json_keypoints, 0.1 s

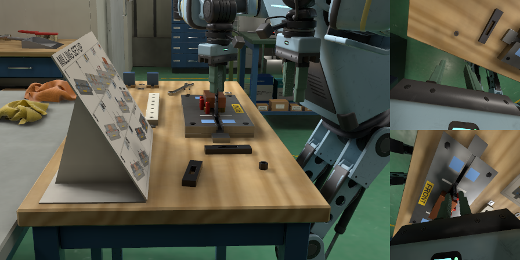R 376 91 111, 0 0 -100, 83 55 0, 18. L 301 404 162, 0 0 -100, 0 -100 0, 44. Base. Camera 734 1282 375, -23 -93 -30, -97 24 2
{"right": {"points": [375.5, 90.7, 231.1, 359.9, 80.3, 111.1, 391.8, 101.3, 111.2]}, "left": {"points": [301.1, 403.9, 282.5, 300.9, 372.1, 162.4, 301.0, 436.5, 162.6]}, "base": [0.0, 0.0, 0.000]}

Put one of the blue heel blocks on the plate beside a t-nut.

{"right": {"points": [376.5, 86.4, 250.1, 344.8, 64.0, 130.0, 408.9, 108.8, 130.3]}, "left": {"points": [301.1, 403.7, 282.7, 301.0, 371.9, 162.7, 301.0, 436.2, 162.8]}, "base": [0.0, 0.1, 0.000]}
